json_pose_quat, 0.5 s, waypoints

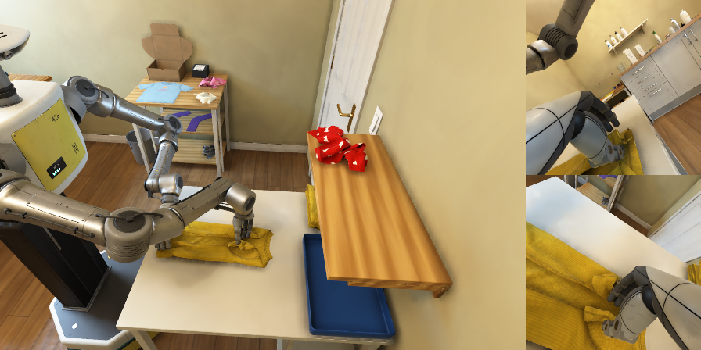R 696 -43 824, -5 -40 -91, 13 90 -41, 32, tips 15 26 134, 25 75 136, 6 75 135, -11 75 131. L 416 -83 813, 5 -50 -87, -9 86 -50, 32, tips 15 -26 134, 25 -75 136, 6 -75 135, -11 -75 132. Base. Camera 783 -682 1697, -1 76 -65, 100 5 4
{"right": {"position": [0.696, -0.043, 0.824], "rotation": [0.013, -0.069, -0.976, 0.208], "gripper": 0.032, "thumb": [0.015, 0.026, 0.134], "index": [0.025, 0.075, 0.136], "middle": [0.006, 0.075, 0.135], "ring": [-0.011, 0.075, 0.131]}, "left": {"position": [0.416, -0.083, 0.813], "rotation": [0.011, -0.051, 0.965, -0.258], "gripper": 0.032, "thumb": [0.015, -0.026, 0.134], "index": [0.025, -0.075, 0.136], "middle": [0.006, -0.075, 0.135], "ring": [-0.011, -0.075, 0.132]}, "base": [0.000, 0.000, 0.000]}

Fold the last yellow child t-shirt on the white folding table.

{"right": {"position": [0.696, -0.032, 0.842], "gripper": 0.019, "thumb": [0.016, 0.035, 0.132], "index": [0.025, 0.068, 0.135], "middle": [0.006, 0.072, 0.135], "ring": [-0.011, 0.069, 0.131]}, "left": {"position": [0.416, -0.058, 0.824], "thumb": [0.014, -0.027, 0.134], "middle": [0.007, -0.075, 0.135]}}
